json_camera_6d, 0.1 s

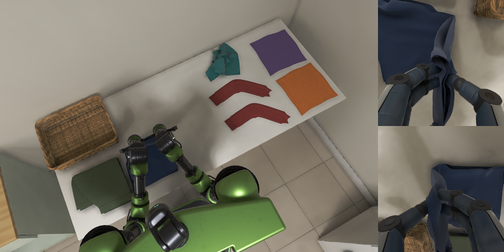R -146 53 1435, -6 17 98, 41 90 -13, 0, tips 0 -14 143, 12 3 145, -12 3 144. L -264 104 1419, -6 17 98, -41 -90 13, 1, tips 0 12 144, 12 -7 146, -12 -6 145. Base. Camera 1560, -3 -36 -93
{"right": {"position": [-0.146, 0.053, 1.435], "rotation": [0.909, -0.398, 0.122, 0.412, 0.902, -0.127], "gripper": 0.000, "thumb": [0.000, -0.014, 0.143], "index": [0.012, 0.003, 0.145], "middle": [-0.012, 0.003, 0.144]}, "left": {"position": [-0.264, 0.104, 1.419], "rotation": [-0.911, 0.394, -0.121, -0.408, -0.903, 0.132], "gripper": 0.001, "thumb": [0.000, 0.012, 0.144], "index": [0.012, -0.007, 0.146], "middle": [-0.012, -0.006, 0.145]}, "base": [0.000, 0.000, 0.000]}

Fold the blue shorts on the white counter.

{"right": {"position": [-0.143, 0.056, 1.430], "rotation": [0.909, -0.398, 0.120, 0.411, 0.903, -0.123], "gripper": 0.000, "thumb": [0.000, 0.013, 0.128], "index": [0.012, -0.017, 0.133], "middle": [-0.012, -0.016, 0.134]}, "left": {"position": [-0.262, 0.108, 1.415], "rotation": [-0.911, 0.395, -0.122, -0.409, -0.904, 0.128], "gripper": 0.000, "thumb": [0.000, -0.017, 0.126], "index": [0.012, 0.018, 0.133], "middle": [-0.012, 0.015, 0.133]}, "base": [-0.001, 0.000, 0.000]}
